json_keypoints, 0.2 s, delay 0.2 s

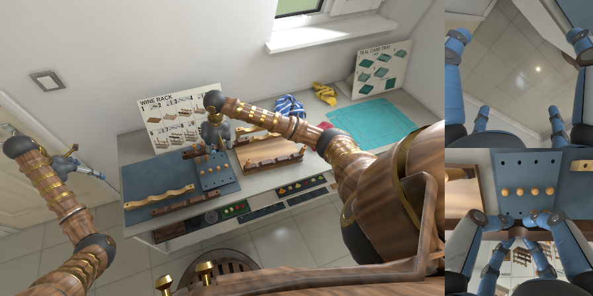R 609 -152 169, 1 0 -100, 71 70 1, 30, tips 0 -26 178, 24 -1 177, -2 24 177, -25 1 177. L 638 480 124, 0 0 -100, 0 -100 0, 195, tips 0 110 179, 110 0 179, 0 -110 179, -110 0 179. Base. Head -18 56. Camera 106 -21 941, 53 -17 -83, -30 -95 0
{"right": {"points": [607.8, -152.7, 289.3, 591.1, -169.8, 169.0, 627.1, -134.6, 169.6], "thumb": [0.0, -25.7, 177.6], "index": [24.2, -1.4, 177.3], "middle": [-1.5, 24.3, 177.4], "ring": [-24.6, 0.9, 177.4]}, "left": {"points": [638.2, 480.1, 244.4, 637.9, 372.2, 124.5, 638.0, 587.6, 124.3], "thumb": [0.0, 109.8, 178.8], "index": [109.7, 0.0, 178.8], "middle": [0.0, -109.7, 178.8], "ring": [-109.8, 0.0, 178.8]}, "base": [0.0, 0.0, 0.000], "head": [-0.307, 0.979]}

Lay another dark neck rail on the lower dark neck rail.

{"right": {"points": [580.2, -245.3, 295.5, 567.1, -257.7, 175.6, 592.8, -233.3, 175.5], "thumb": [0.0, -18.4, 174.3], "index": [13.3, 4.4, 171.5], "middle": [4.4, 14.3, 172.4], "ring": [-13.6, -6.9, 171.5]}, "left": {"points": [638.1, 480.0, 244.5, 637.9, 372.2, 124.6, 638.0, 587.6, 124.3]}, "base": [-0.1, 0.0, 0.000]}
